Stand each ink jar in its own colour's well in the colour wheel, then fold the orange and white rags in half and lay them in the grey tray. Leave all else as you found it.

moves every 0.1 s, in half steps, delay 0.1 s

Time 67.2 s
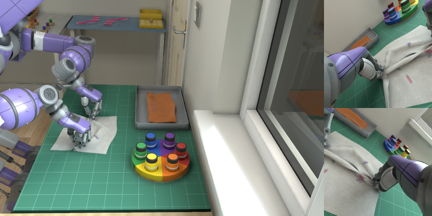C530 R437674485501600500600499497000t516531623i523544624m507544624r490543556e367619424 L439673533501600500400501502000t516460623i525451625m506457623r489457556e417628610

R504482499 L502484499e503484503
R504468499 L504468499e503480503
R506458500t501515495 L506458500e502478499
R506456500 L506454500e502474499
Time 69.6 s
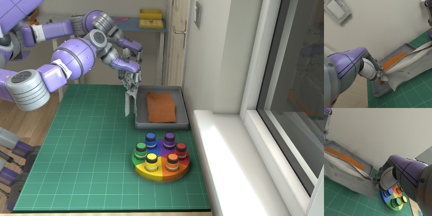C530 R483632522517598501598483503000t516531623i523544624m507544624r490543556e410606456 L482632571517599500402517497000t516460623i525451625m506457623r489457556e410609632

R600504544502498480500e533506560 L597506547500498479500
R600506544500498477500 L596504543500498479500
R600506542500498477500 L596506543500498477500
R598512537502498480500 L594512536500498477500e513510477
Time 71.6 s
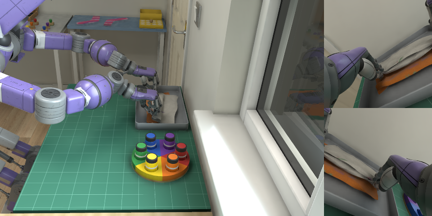C530 R502668536540592502591460504000t516531623i523544624m507544624r490543556e419627471 L500668586540592502408540495000t516460623i525451625m506457623r489457556e406632638

R487510500t500509498i501505501m500504500r500499503 L485510500t500495498i498501499m500496500r501501503
Rt500501500i501515502m500515501r500499505 L496504499t499506500i499490501m500484502r501503507
Rt499497501i502519503m500519502r500496508 Lt499511501i499488500m501479503r500501506
Rt499494501i501518500m500518501r500498507 Lt499513502i500485500m501482503r500501506
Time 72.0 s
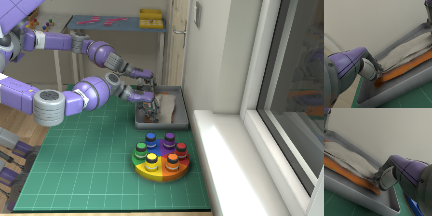C530 R500670536539592502592461504003t516534623i523551626m507552624r490542559e418628469 L497670586539592502408539495000t516462623i524447626m507449624r490459560e404634640

Ri500511500m499510501r500499505 Lt499508501i499489499m500490500r500500505
Ri499504499m499504500r500501503
Li499499500
hold
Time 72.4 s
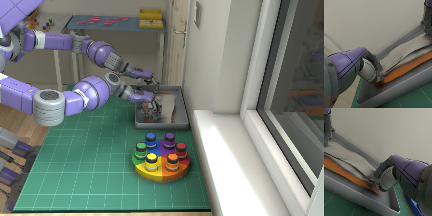C530 R500670536539592502592461504022t515528624i523565625m506566625r490540566e418628470 L497670586539592502408539495022t515472624i523434625m507435625r490460566e404634640

hold
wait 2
R492500500499500510500 L494500498499500510500
R486500498500500521500 L488500499498500520500
R484498497500500529500 L484498499498500529500
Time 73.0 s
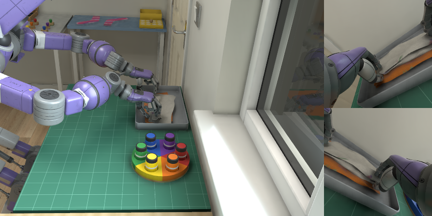C530 R498670536534594501594466504022t515528624i523565625m506566625r490540566e418628470 L496670585535594502406535495022t515472624i523435626m507434625r490460566e404633639

R484494499499500533500 L481496501499500533500
R483482501498500529500 L484482499500500529500
R483466501498500522500t500497500i500504500m500503500 L485466500500500523500t500503500i501497500m500497500e511466491
R476446497499500516500t500491500i500510500m500509500 L476446497499500516500t500508500i501491500m500492500e504460501
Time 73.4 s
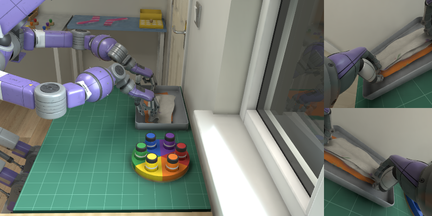C530 R494668536514599500599486505023t515528624i523565625m506566625r490540566e419623471 L492668585514599501401514495022t515472624i523435626m507434625r490460566e407628638

R463432498501500511500t500486500i500514500m500514500 L463432498499500512500t500513500i500486500m500487500e497460512
R442436498500500508500t500484500i500516500m500515500 L442436498499500510500t500516500i500484500m500484500e487466523
R424442496500500508500 L423444498500500508500e481470530
R416452496499500510500 L416450496500500508500
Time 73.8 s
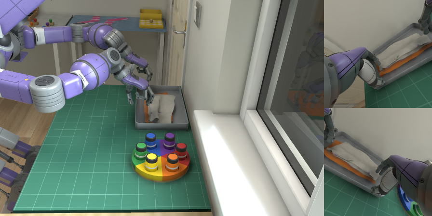C530 R484654535506600501600494505053t515513624i523581625m506581625r490540566e419616469 L481654585505600500400505495052t515486624i524419626m507419625r490460566e406620640

R420456495500500508500m500502500 L420454495500500508500
R438464496498500506500 L438466496500500506500
R461478499498500506500 L461478499501500504500
R483490501 L484490499
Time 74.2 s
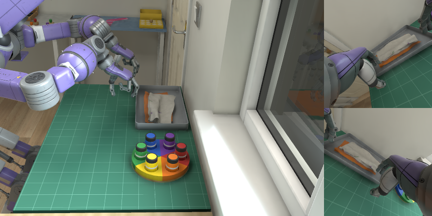C530 R469646534501600500600499505060t515509624i523585625m506584625r490540566e416610463 L466646584501600500400501495060t515491624i524416626m507416625r490460566e402616645

L496496501499500502500
hold
R500502500
hold
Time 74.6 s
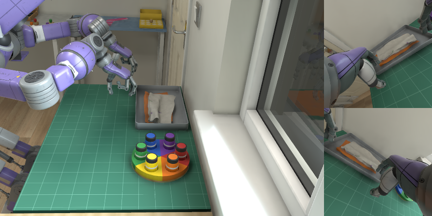C530 R467645534500600500600500505060t515509624i523585625m506584625r490540566e416609463 L465645584500600500400500495060t515491624i524416626m507416625r490460566e401615646

hold
R500500500
hold
hold
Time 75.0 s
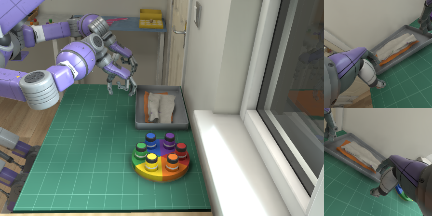C530 R467645534500600500600500505060t515509624i523585625m506584625r490540566e416610463 L465645584500600500400500495060t515491624i524416626m507416625r490460566e401615646

hold
hold
hold
hold
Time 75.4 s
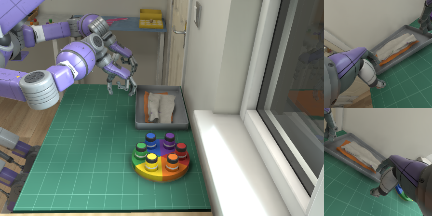C530 R467645534500600500600500505060t515509624i523585625m506584625r490540566e416609463 L465645584500600500400500495060t515491624i524416626m507416625r490460566e401615646

done
